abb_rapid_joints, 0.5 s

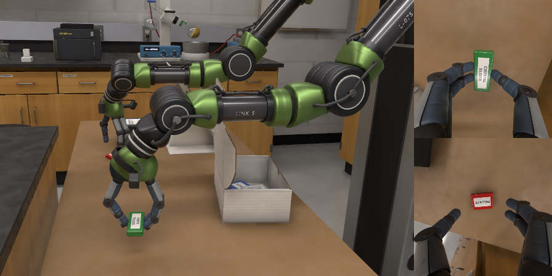R joints 14 32 58 -35 -69 -117, 665 -423 58, 0 0 -100, -35 94 0, 80, tips 0 -50 145, 12 48 146, -12 47 146. L joints -6 33 58 10 -52 165, 725 134 69, 0 0 -100, 95 -31 0, 27, tips 0 22 145, 12 -23 146, -12 -22 146. Torso joints 638. Base. Camera 887 856 464, -38 -88 -29, -92 39 3
T_ROB_R: MoveAbsJ [13.5,32.0,57.9,-35.0,-68.9,-117.1], vmax, fine, tool0;
T_ROB_R: g_MoveTo 80.4;
T_ROB_R: Set_thumb [0.0,-49.6,145.5];
T_ROB_R: Set_index [11.5,48.3,146.5];
T_ROB_R: Set_middle [-11.5,47.4,146.3];
T_ROB_L: MoveAbsJ [-6.4,32.8,58.4,9.8,-52.1,164.8], vmax, fine, tool0;
T_ROB_L: g_MoveTo 26.8;
T_ROB_L: Set_thumb [0.0,21.8,144.7];
T_ROB_L: Set_index [11.5,-22.5,146.0];
T_ROB_L: Set_middle [-11.5,-21.6,146.5];
Set_torso [638.1];
Set_base [0.0,0.0,0.0];

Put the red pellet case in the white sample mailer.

T_ROB_R: MoveAbsJ [13.7,33.8,47.4,-37.4,-61.7,-111.5], vmax, fine, tool0;
T_ROB_R: g_MoveTo 63.2;
T_ROB_R: Set_thumb [0.0,-40.3,145.5];
T_ROB_R: Set_index [11.5,39.3,146.4];
T_ROB_R: Set_middle [-11.5,38.1,146.3];
T_ROB_L: MoveAbsJ [2.1,15.0,90.6,21.8,-71.5,146.2], vmax, fine, tool0;
T_ROB_L: g_MoveTo 11.9;
T_ROB_L: Set_thumb [0.0,7.8,140.1];
T_ROB_L: Set_index [11.5,-11.7,143.1];
T_ROB_L: Set_middle [-11.5,-8.8,142.4];
